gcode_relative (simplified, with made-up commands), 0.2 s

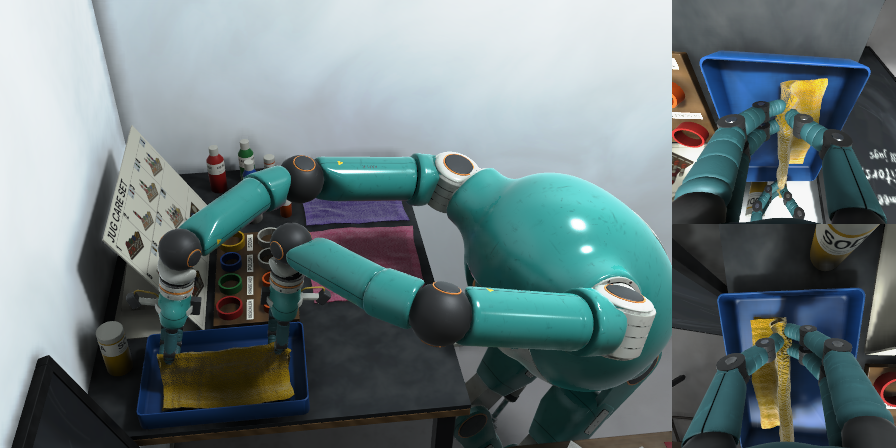R 744 -195 89, 24 1 -97, -35 -93 -10, 0, tips 0 -7 146, 12 7 147, -12 7 147. L 556 -122 87, 17 -2 -99, 37 93 4, 0, tips 0 8 146, 12 -6 147, -12 -6 148. Base. Camera 880 784 1110, -35 -71 -61, -89 46 -3

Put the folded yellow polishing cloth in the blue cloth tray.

T1 G91 G1 X-4.0 Y-9.8 Z-12.3 A0.0 B1.7 C0.1 S0.0
T2 G91 G1 X-3.8 Y-9.9 Z-12.1 A-0.2 B0.7 C0.0 S0.0
